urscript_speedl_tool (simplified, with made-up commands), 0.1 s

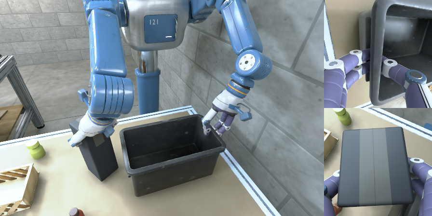R -195 358 361, -44 81 39, 65 -1 76, 64, tips 0 -44 145, 12 37 146, -12 37 147. L 156 391 408, -38 91 -13, -87 -41 -29, 1, tips 0 4 144, 12 -13 146, -12 -14 145. Camera 516, 1 59 81, 100 -1 0

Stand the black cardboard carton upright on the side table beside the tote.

right: speedl(in_tool([0.000, 0.000, 0.000, 0.00, 0.00, 0.00]), a=5)
right: rq_move(156)
right: set_thumb([0.000, 0.000, 0.000])
right: set_index([0.000, 0.000, 0.000])
right: set_middle([0.000, 0.000, 0.000])
left: speedl(in_tool([0.000, 0.000, 0.000, 0.00, 0.00, 0.00]), a=5)
left: rq_move(255)
left: set_thumb([0.000, 0.000, 0.000])
left: set_index([0.000, 0.000, 0.000])
left: set_middle([0.000, 0.000, 0.000])
